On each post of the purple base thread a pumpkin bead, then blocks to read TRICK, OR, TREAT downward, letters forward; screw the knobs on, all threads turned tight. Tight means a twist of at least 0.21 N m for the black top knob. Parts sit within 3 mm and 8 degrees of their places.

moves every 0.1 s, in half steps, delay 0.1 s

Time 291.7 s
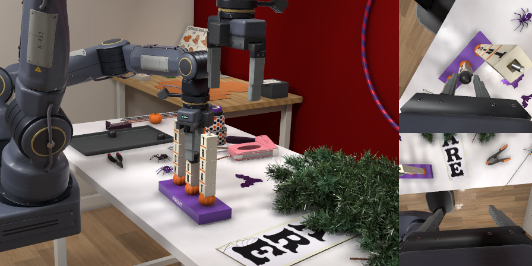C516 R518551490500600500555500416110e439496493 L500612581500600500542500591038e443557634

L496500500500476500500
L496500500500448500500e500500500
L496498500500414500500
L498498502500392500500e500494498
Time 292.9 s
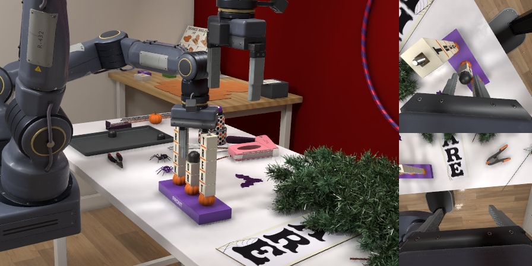C516 R518551490500600500555500416110e439495493 L500612581500600500400500509038e441552633

L496498502500382500500
L496498502500384500500e498488496
L496498500500380500500
L498500500500380500500
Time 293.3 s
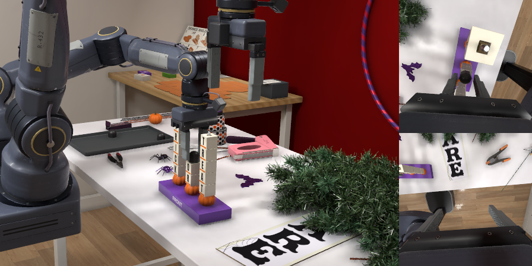C516 R518551490500600500555500416110e439495493 L500612581500600500427500432038e441549632

L498498500500384498500e498486494
L496498500500382498500
L496498502500380500500
L498496500500380500500e497486490
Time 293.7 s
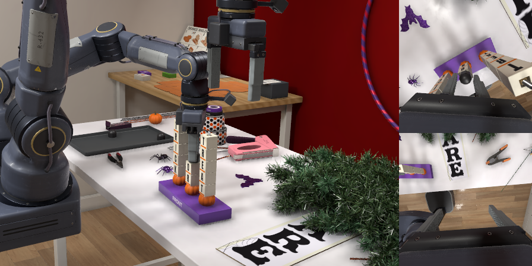C516 R518551490500600500555500416110e439495493 L500612581500600500500500400038e440546631

L498498500500380500500
L498498500500384498500
L498498500500384498500e496482492
L496498500498382498500
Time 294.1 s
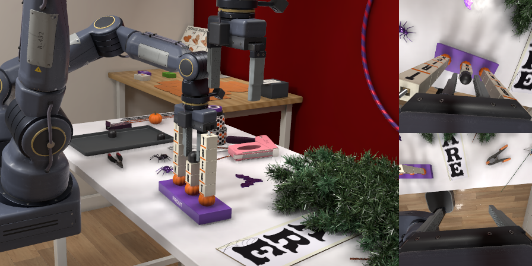C516 R518551490500600500555500416110e439496493 L500612581500600501575500434038e439542629

L496498502498384500500
L496498502500386500500e495484488
L498498500500394500500
L498498500500422500500
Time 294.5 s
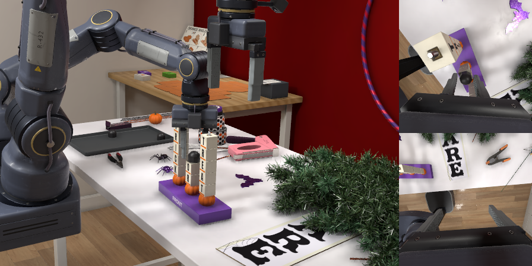C516 R518551490500600500555500416110e439495493 L500612581500600500600500509038e438538627

L498498500500460498500
hold
L496498500
hold
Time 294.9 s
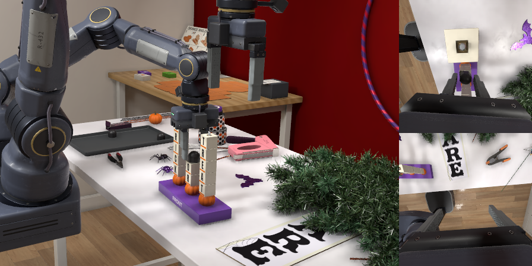C516 R518551490500600500555500416110e439496493 L500612581500600500594500535038e438536626

L496498500500500500495
hold
hold
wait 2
L498498500500500500495
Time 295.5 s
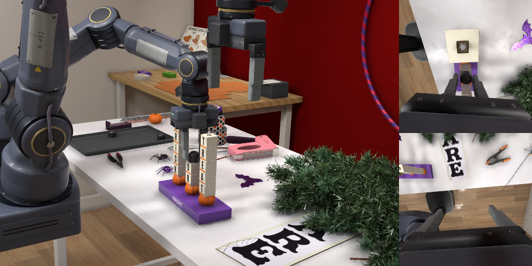C516 R518551490500600500555500416110e439496493 L500612581500600500594500535033e438536626

hold
L496498500500500500495
hold
L496498500500500500495
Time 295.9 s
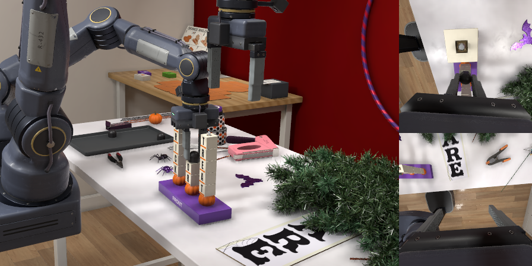C516 R518551490500600500555500416110e439496493 L500612581500600500594500535027e438536626

L496498500500516500500
L496498500500542500500e504514508
L496498500500572500500
L496498500500596500500
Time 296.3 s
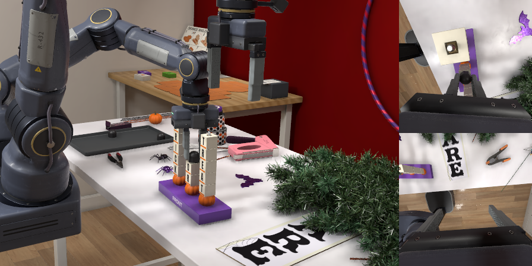C516 R518551490500600500555500416110e439496493 L500612581500600500600500509027e438538627

L496498500500610500500e507520512
L496498500500614500500
L496498500500616500500
L496498500500616500500e507522510
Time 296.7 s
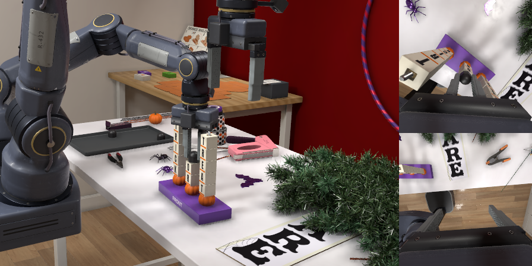C516 R518551490500600500555500416110e439495493 L500612581500600500577500436027e439541629

L496498500500616500500
L496498500500614500500e506524508
L496498500500618500500
L496498500500614500500
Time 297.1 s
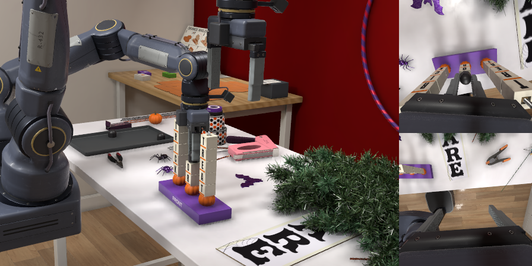C516 R518551489500600500555500416110e439495493 L500612581500600500516500401027e440545631

L496498500502618500500e506522506
L496498500502616500500
L496498500500614500500
L496498500500616500500e504516504
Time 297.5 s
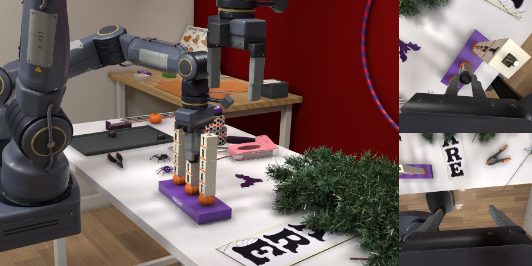C516 R518551490500600500555500416110e439496493 L500612581500600500439500421027e441548632

L496498500502616500500
L496498500502616500500
L496498500500616500500e504516502
L496498500500618500500
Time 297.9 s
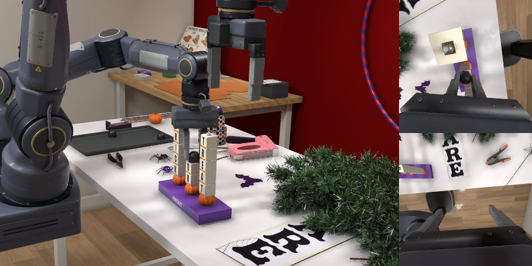C516 R518551490500600500555500416110e439495493 L500612581500600500400500490027e441551633

L496498500500616500500e504518502
L496498500500616500500
L496498500500614500500e504516502
L496498500500616500500
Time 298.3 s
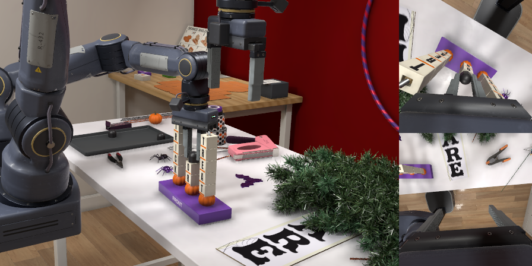C516 R518551490500600500555500416110e439496493 L500612581500600500425500566027e442554633

L496496500500618500500e504514500
L496496500500616500500
L496496500500606500500
L496496500500586500500e504506498
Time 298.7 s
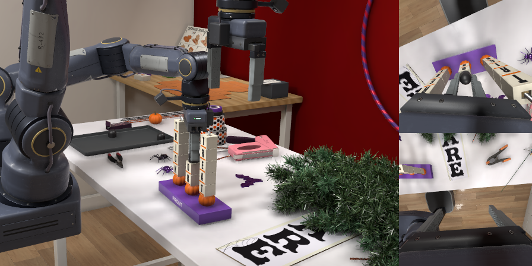C516 R518551490500600500555500416110e439496493 L500612581500600500505500600027e442556634

L496496500500558500500
L496496500500528500500
hold
hold
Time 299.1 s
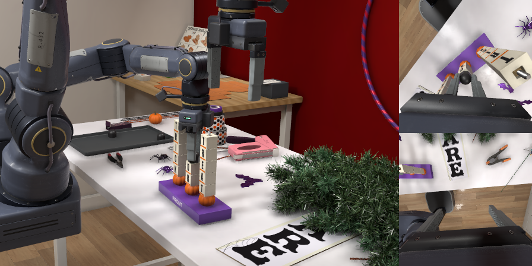C516 R518551490500600500555500416110e439496493 L500612581500600500531500595027e442557634

L496496500500498500511
hold
hold
hold
L498500502500498500500
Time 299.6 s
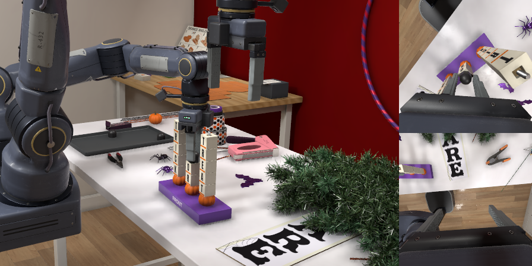C516 R518551490500600500555500416110e439495493 L500612581500600500531500595038e442557634

L498500502500484500500
L498500502500464500500e502502498
L496498500500432500500
L496498500500408500500e500496498
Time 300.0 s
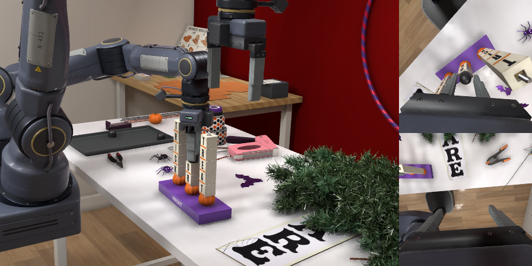C516 R518551490500600500555500416110e439496493 L500612581500600500520500598038e442557634

L498498500500396500500
L498498500500394500500e500492496
L498496500502392500500
L496498500500392500500e498490498
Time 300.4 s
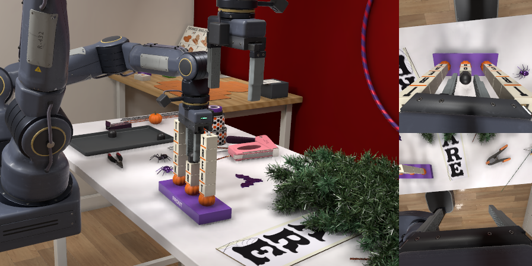C516 R518551490500600500555500416110e439496493 L500612581500600500452500588038e442555634

L496498500500390498500
L496500502500392500500e498494500
L498496500500392500500
L498498500500390500500e500490494
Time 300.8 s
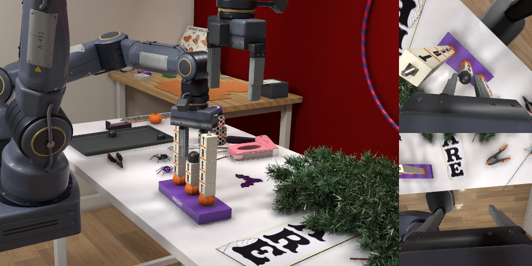C516 R518551490500600500555500416110e439496493 L500612581500600500405500531038e442553633

L498498502500392500500
L496500500500394500500e498490496
L496498500500390500500
L496498500500390500500e498490496
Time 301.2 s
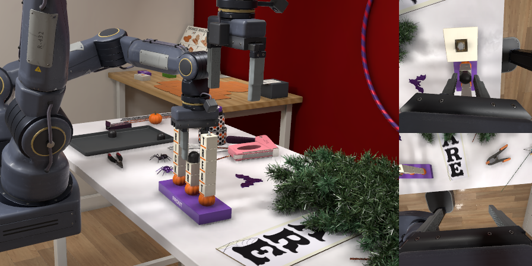C516 R518551490500600500555500416110e439496493 L500612581500600500410500456038e441550632

L498498500500392500500
L498498500500392500500e498488494
L498498500500392498500
L496498502500392498500e498488496
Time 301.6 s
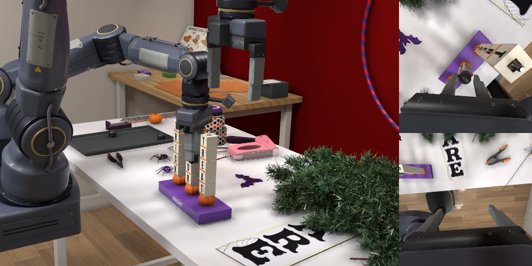C516 R518551490500600500555500416110e439496493 L500612581500600500466500406038e441547631

L496498502500390500500
L496498500500392500500
L498498500500392500500e498486492
L498498500500392498500
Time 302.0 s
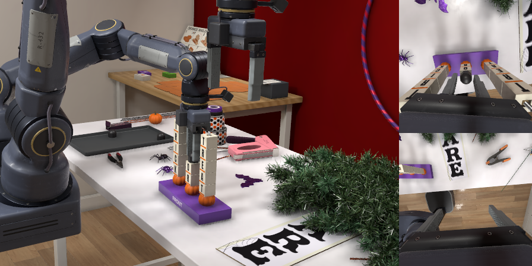C516 R518551490500600500555500416110e439496493 L500612581500600501540501409038e440544630

L498500502500394500500
L496498500500404500500e496486492
L498498500500440498500
hold
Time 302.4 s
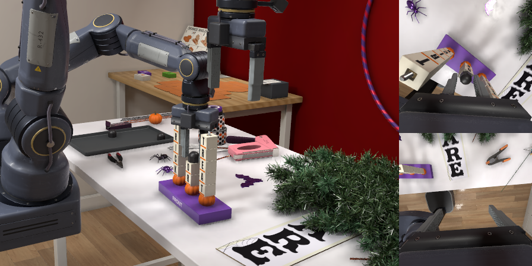C516 R518551490500600500555500416110e439495493 L500612581500600501591501459038e439541628

L496498502500496500500
L496498500
L498498500500500500494
hold
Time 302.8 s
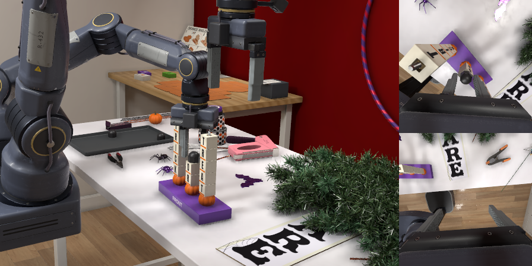C516 R518551490500600500555500416110e439495493 L500612581500600501595500469038e439540628

hold
hold
L496498500498500500494
hold
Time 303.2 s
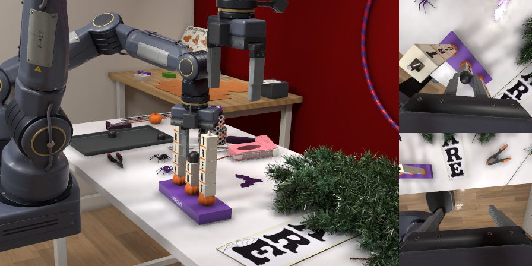C516 R518551490500600500555500416110e439495493 L500612581500600501595500469027e439540628

L496498500500500500494
hold
hold
L496500500
L496502500500506500500
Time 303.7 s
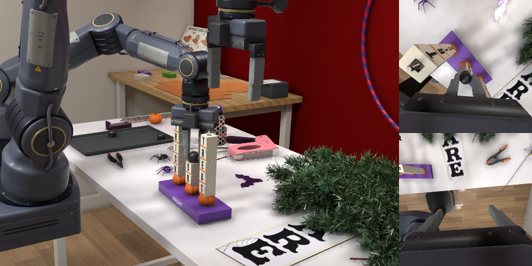C516 R518551490500600500555500416110e439495493 L500612581500600500595500469027e439540628

L496502500500528500500
L496502500500556500500
L496502500500582500500e505520510
L496502500500600500500
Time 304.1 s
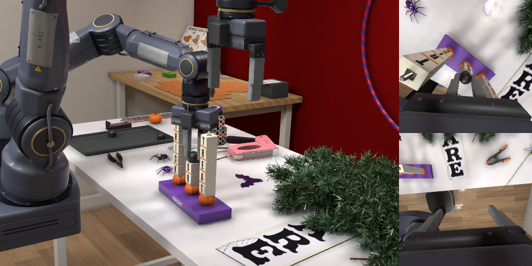C516 R518551490500600500555500416110e439495493 L500612581500600500584500446027e439541628

L496502500500610500500
L496502500500612500500e505522510
L496502500500614500500
L496502500500610500500
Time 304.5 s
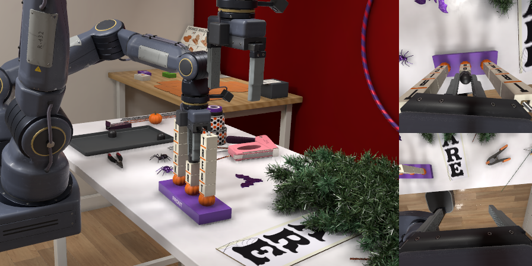C516 R518551490500600500555500416110e439496493 L500612581500600500524500403027e440545630

L496502500500614500500e504518506
L496502500500614500500
L496502500500612500500e506522506
L496502500500610500500
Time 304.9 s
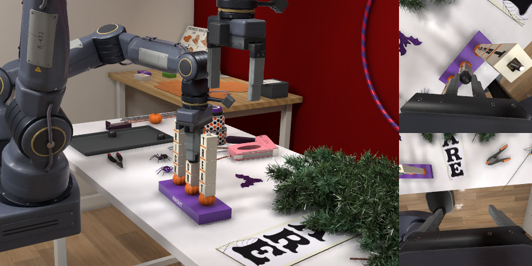C516 R518551490500600500555500416110e439496493 L500612581500600500448500414027e441548632

L496502500500614500500e504520506
L496502500500614500500
L496502500502612500500e504518502
L496502500502612500500
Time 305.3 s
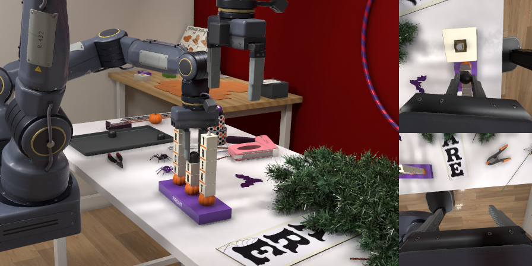C516 R518551490500600500555500416110e439495493 L500612581500600500403500476027e441551633

L496502500500612500500e506520502
L496502500500612500500
L496502500500614500500
L496502500500610500500e502512502
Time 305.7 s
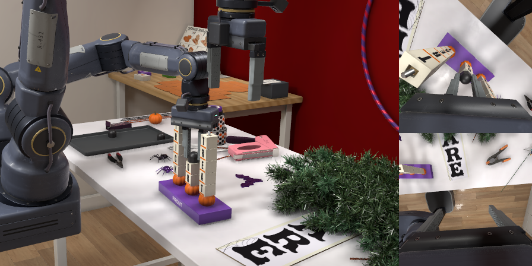C516 R518551490500600500555500416110e439496493 L500612581500600500414500550027e442554633

L496502500500596500500
L496502502500580500500
L496500502500548500494e502510502
hold
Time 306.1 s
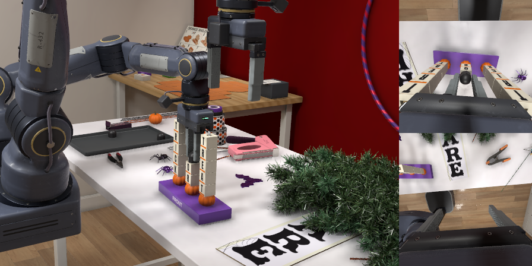C516 R518551490500600500555500416110e439496493 L500612581500600500457500590029e442555634

hold
hold
hold
hold
L496500500500502500511
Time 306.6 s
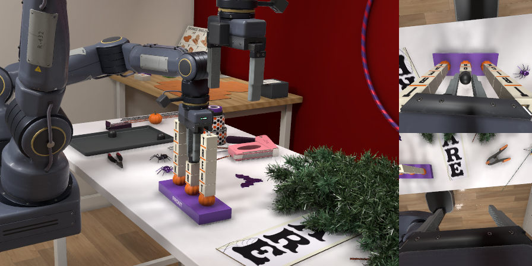C516 R518551490500600500555500416110e439495493 L500612581500600500461500592029e442556634

hold
hold
hold
L496486500
L496468500
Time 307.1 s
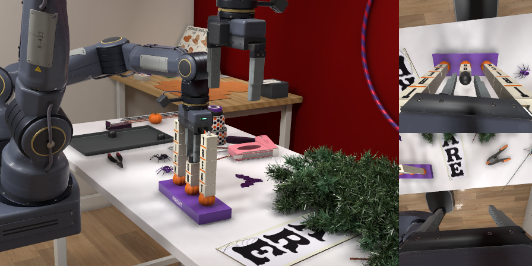C516 R518551490500600500555500416110e439495493 L500612581500600500462500592040e442556634

L484452493500494500500
L465448482500484500500
L444456475500474500500e487472509
L432476474500466500500e485480517
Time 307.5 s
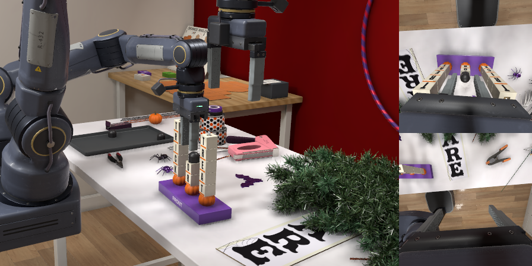C516 R518551490500600500555500416110e439495493 L496603578500600500455500589040e441551634

L429492484500462500500e483484523
L434496502500460500500e476482534
L440498528500460500500e469486546
L445498551500460500500
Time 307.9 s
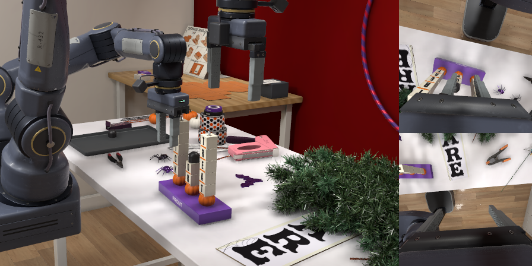C516 R518551490500600500555500416110e439495493 L481601578501600500430500572040e435546641

L450500567500458502500
L452502575500458502500
L455502577500460502500e442492564
L455502579500460500500
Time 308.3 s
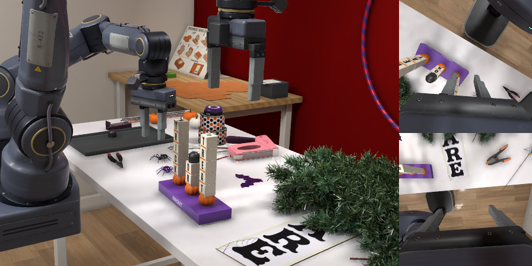C516 R518551490500600500555500416110e439495493 L473602590500600500414500552040e427543651

L457504581500460500500
L461506581500462500500
L463508578500462502500e433496548
L463510580500460502500e433500544
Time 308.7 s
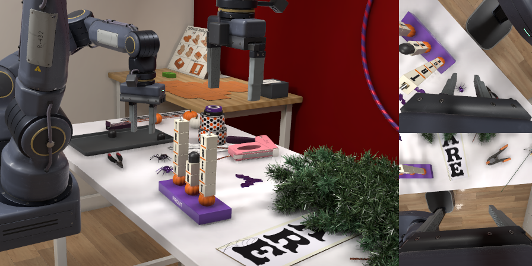C516 R518551490500600500555500416110e439495493 L465603607500600500403500526040e413541663

L467514580500460500500e430498538
L469516584500460500500e428496534
L469518584500460500500e432498530
L471518582500460500500e435500526
